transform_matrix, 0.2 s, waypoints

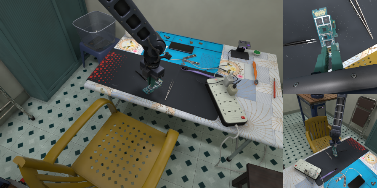R 898 -320 41, 0 0 -100, -42 -91 0, 8. Camera 344 -498 666, 59 24 -77, 37 -93 -1
matrix: 0.906 -0.424 0.000 0.898 -0.424 -0.906 0.004 -0.320 -0.002 -0.003 -1.000 0.041; gripper: 0.008

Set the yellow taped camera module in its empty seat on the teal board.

matrix: 0.894 -0.447 -0.001 0.888 -0.447 -0.894 0.005 -0.331 -0.004 -0.004 -1.000 0.034; gripper: 0.000
